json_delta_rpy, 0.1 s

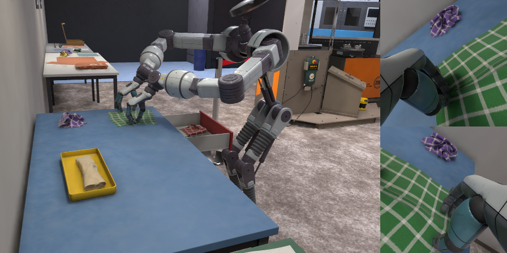R 814 -136 874, 1 -2 -100, 100 3 1, 54, tips 21 19 153, 30 94 154, 6 92 154. L 811 87 869, 1 1 -100, -100 -3 -1, 0, tips 23 -50 150, 29 -70 153, 6 -69 152. Base. Camera 1183 1773 1433, -36 -87 -33, -93 37 4

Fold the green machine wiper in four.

{"right": {"position": {"x": -0.1, "y": 0.1, "z": 1.9}, "grip": 0.43, "thumb": {"thumb_x": -0.3, "thumb_y": 1.5, "thumb_z": -0.3}}, "left": {"position": {"x": -0.8, "y": 0.6, "z": -0.9}, "index": {"index_x": 0.2, "index_y": 1.6, "index_z": -0.8}}}
